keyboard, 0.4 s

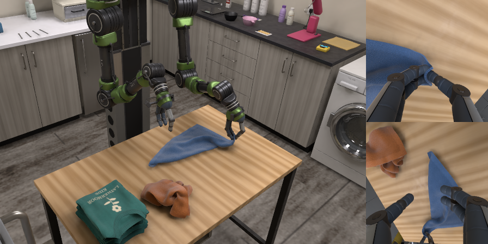R -29 838 1221, 13 98 -17, -49 21 85, 50, tips 0 -34 146, 12 33 147, -12 33 147. L 296 964 1336, 8 99 -10, 83 -12 -54, 0, tips 0 7 145, 12 -5 146, -12 -6 148. Base. Camera 1851, 3 56 83, 100 -5 0

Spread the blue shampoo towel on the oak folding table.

L> d8 f22 s7 i2 e2 j1 thumb 0 1 1 index 0 -1 1 middle 0 -1 1
